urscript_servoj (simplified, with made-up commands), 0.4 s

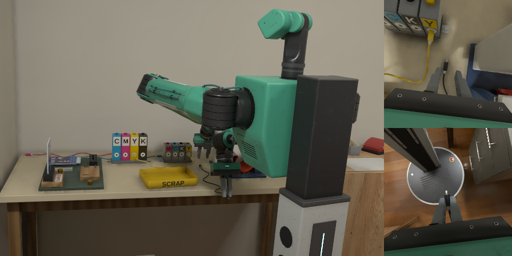R joints 92 -3 -120 113 -75 49 113, 250 99 39, -41 7 -91, 17 99 0, 10. L joints 93 16 -117 91 66 -54 76, 664 13 66, 41 -10 -91, -20 -98 1, 30. Torso joints 649. Base. Camera -1085 852 637, 89 -39 -22, -39 -92 6
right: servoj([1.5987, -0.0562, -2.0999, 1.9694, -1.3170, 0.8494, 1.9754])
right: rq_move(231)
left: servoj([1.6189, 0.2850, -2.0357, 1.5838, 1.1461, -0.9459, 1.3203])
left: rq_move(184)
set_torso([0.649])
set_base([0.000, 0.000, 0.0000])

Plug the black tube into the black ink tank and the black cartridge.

right: servoj([1.6062, -0.0690, -2.1067, 1.9746, -1.3145, 0.8338, 1.9872])
right: rq_move(254)
left: servoj([1.6248, 0.2802, -2.0560, 1.5936, 1.1421, -0.9338, 1.3402])
set_base([0.000, 0.000, -0.0001])
